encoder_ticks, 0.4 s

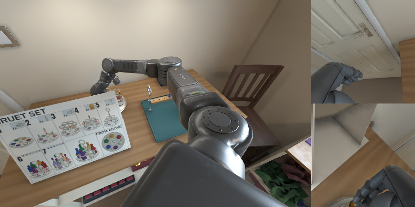R joints 79 47 -86 64 118 -61 -63, 567 -275 99, 0 1 -100, 36 93 1, 0, tips 16 46 123, 25 53 126, 6 49 125, -10 41 63, -22 39 57. L joints 97 29 -46 78 56 -108 33, 567 211 458, 0 0 -100, -100 0 0, 96, tips 15 12 123, 21 -106 124, 4 -106 125, -13 -107 122, -28 -104 102. Torso joints 313. Base. Head -54 46. Camera 52 -65 604, 39 -56 -73, -81 -59 2
2944,2580,1068,2774,3389,1358,1327,0,16,46,123,25,53,126,6,49,125,-10,41,63,-22,39,57,3151,2377,1529,2935,2684,816,2419,96,15,12,123,21,-106,124,4,-106,125,-13,-107,122,-28,-104,102,313,0,0,2048,1433,2574

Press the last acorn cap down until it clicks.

2965,2590,1075,2793,3378,1338,1353,0,16,51,121,23,47,124,6,47,123,-10,41,62,-21,39,57,3151,2378,1530,2939,2685,814,2421,96,15,12,123,21,-106,124,4,-106,125,-13,-107,122,-28,-104,102,313,0,0,2048,1433,2574
